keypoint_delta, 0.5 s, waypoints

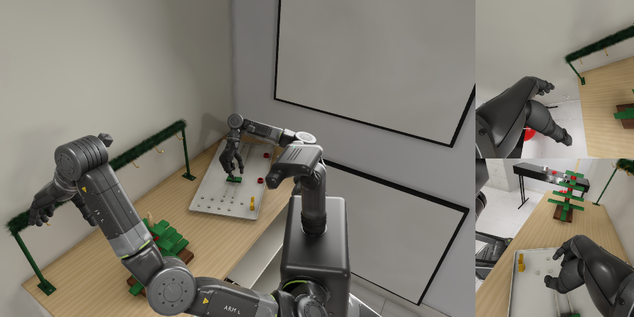R -18 890 1138, 32 91 -28, -67 0 -75, 22, tips 15 21 124, 15 73 126, 6 43 74, -10 40 66, -22 39 59. L -396 552 550, 0 100 0, 98 0 -21, 96, tips 15 12 123, 21 -106 124, 4 -106 125, -13 -107 122, -28 -104 102. Base. Camera 1031, -1 58 82, 100 2 0

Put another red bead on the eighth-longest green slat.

R617584622500500500491500495t500500500i500500500m500500500r500500500l500500500 L500500500 B500500500
